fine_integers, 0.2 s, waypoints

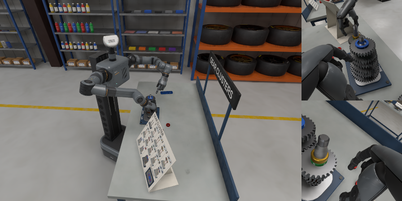R 534 -153 1006, -14 11 -98, 76 65 -4, 33, tips 17 13 123, 27 80 125, 6 44 75, -13 40 67. L 451 127 1052, -38 -19 -91, -52 86 4, 68, tips 17 11 122, 29 -103 124, 6 -43 75, -13 -40 67. Base. Camera 1071 -1065 1881, -41 70 -58, 86 50 0
53404,-15317,100575,-12503,-26875,-555,3293,1661,1254,12311,2657,8006,12471,560,4390,7501,-1309,3998,6651,45139,12718,105180,7384,-26083,1088,6801,1716,1104,12216,2880,-10346,12423,560,-4347,7468,-1307,-3990,6663,0,0,0

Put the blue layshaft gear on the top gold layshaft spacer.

55520,-15076,98648,-14132,-26647,-569,3325,1667,1224,12313,2630,8025,12471,560,4394,7507,-1324,4012,6635,42782,15045,104366,6119,-26382,803,6832,1704,1105,12213,2903,-10361,12399,560,-4348,7480,-1320,-3986,6670,5,0,0
